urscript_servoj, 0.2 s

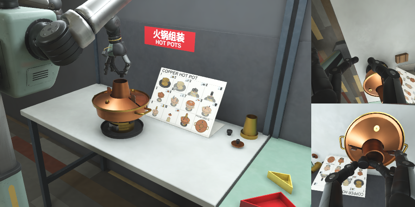R joints 124 12 -119 107 -66 19 82, 511 -59 336, 13 -8 -99, -15 98 -10, 23, tips 0 -21 144, 23 81 144, 0 20 146, -23 78 145. L joints 134 55 -134 119 -73 17 -51, 461 329 324, 1 0 -100, 96 -29 1, 21, tips 0 20 145, 23 -102 129, 0 -19 146, -23 -103 129. Torso joints 850. Base. Camera -436 -990 748, 73 56 -40, 61 -79 1
servoj([2.1626, 0.2163, -2.0709, 1.8591, -1.1569, 0.3232, 1.4254]) # right
rq_move(208) # right
set_thumb([0.000, -0.021, 0.144]) # right
set_index([0.023, 0.081, 0.144]) # right
set_middle([0.000, 0.020, 0.146]) # right
set_ring([-0.023, 0.078, 0.145]) # right
servoj([2.3411, 0.9685, -2.3457, 2.0685, -1.2743, 0.2991, -0.8832]) # left
rq_move(212) # left
set_thumb([0.000, 0.020, 0.145]) # left
set_index([0.023, -0.102, 0.129]) # left
set_middle([0.000, -0.019, 0.146]) # left
set_ring([-0.023, -0.103, 0.129]) # left
set_torso([0.850])
set_base([0.000, 0.000, 0.0000])

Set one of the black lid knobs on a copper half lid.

servoj([2.1880, 0.2317, -2.0736, 1.9591, -1.0866, 0.2880, 1.2675]) # right
rq_move(238) # right
set_thumb([0.000, -0.009, 0.139]) # right
set_middle([0.000, 0.002, 0.139]) # right
servoj([2.3400, 0.9679, -2.3462, 2.0677, -1.2735, 0.2985, -0.8833]) # left
rq_move(211) # left
